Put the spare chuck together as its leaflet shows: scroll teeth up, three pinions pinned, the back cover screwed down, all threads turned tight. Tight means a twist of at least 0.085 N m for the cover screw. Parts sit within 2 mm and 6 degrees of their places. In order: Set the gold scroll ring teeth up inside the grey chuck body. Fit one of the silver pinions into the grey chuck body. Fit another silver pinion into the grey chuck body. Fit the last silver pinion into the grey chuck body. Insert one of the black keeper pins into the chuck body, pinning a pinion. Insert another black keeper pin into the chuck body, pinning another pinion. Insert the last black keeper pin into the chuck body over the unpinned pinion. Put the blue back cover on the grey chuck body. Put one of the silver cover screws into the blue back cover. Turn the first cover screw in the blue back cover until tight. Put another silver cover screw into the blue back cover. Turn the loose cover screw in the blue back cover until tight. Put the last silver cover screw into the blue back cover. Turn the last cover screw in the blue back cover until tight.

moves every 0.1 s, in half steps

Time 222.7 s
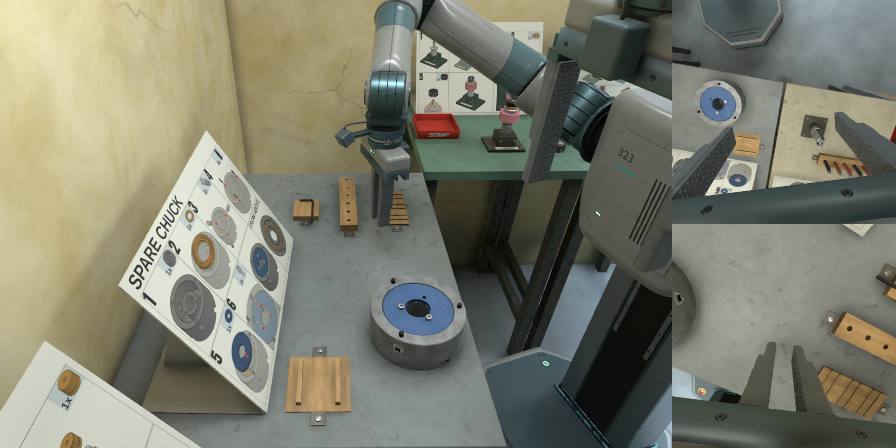C536 R519641451501600499464501593021e540550528 L553560338500600500532500405128e625522303

R473504633502420502500e536582620
R471504634500420502500e545578615
R473506635500420502500e554568607
R473504635502420500503
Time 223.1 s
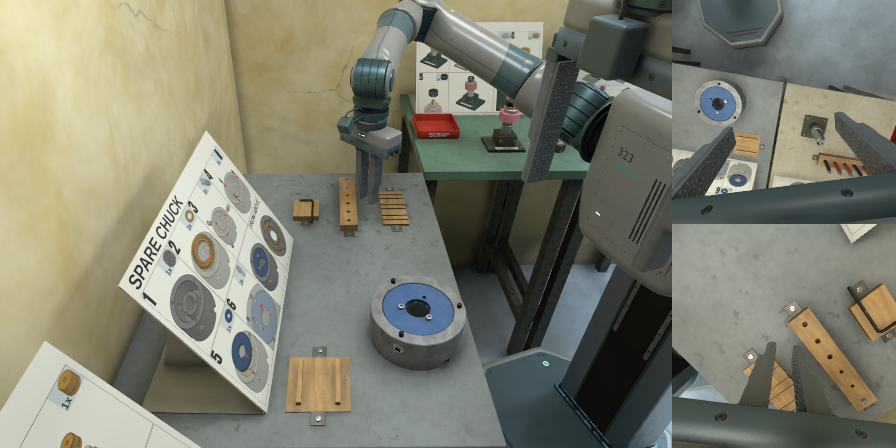C536 R514642472500600499427501569021e547562548 L553560338500600500532500405128e625522303

R473504633502420500500
R473504633502420500500
R473504633500420500500
R472506631500420502500e558552562
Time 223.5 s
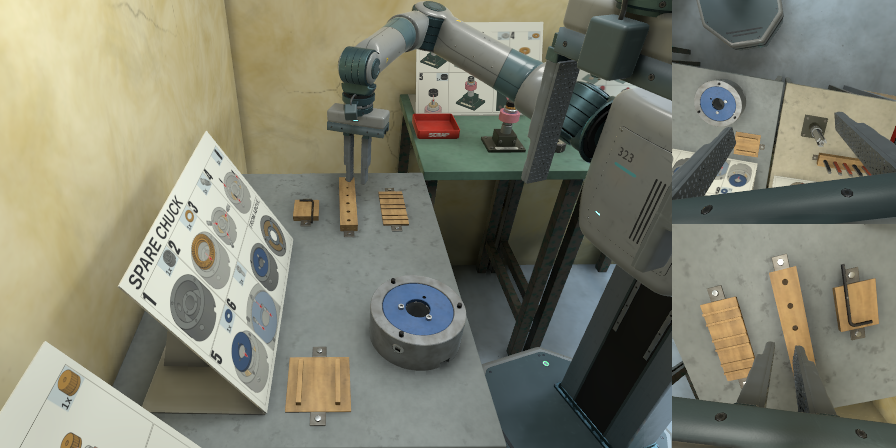C536 R510642491501600499407501536024e556573562 L553560338500600500532500405128e625522303

R474508627500424502500e554544553
R476512617502430502500
R485524589502446500500
R490532558502464500500
